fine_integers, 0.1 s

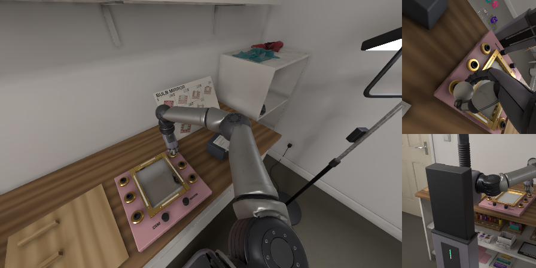R 555 -233 91, 47 -2 -88, -87 17 -47, 42, tips 13 12 104, 20 67 105, 5 67 105, -8 34 55. Base. Head -40 43. Camera 115 -56 600, 56 -47 -68, -64 -76 0
55532,-23296,9104,-17549,21011,-4582,4198,1311,1249,10428,1979,6701,10501,534,6713,10501,-822,3382,5488,0,0,0,-6998,7488

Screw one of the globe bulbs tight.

55617,-23224,9012,-14449,23677,-5466,2523,1311,2349,10328,1979,6001,10501,534,6013,10401,-822,3382,5288,1,-4,1,-6996,7488
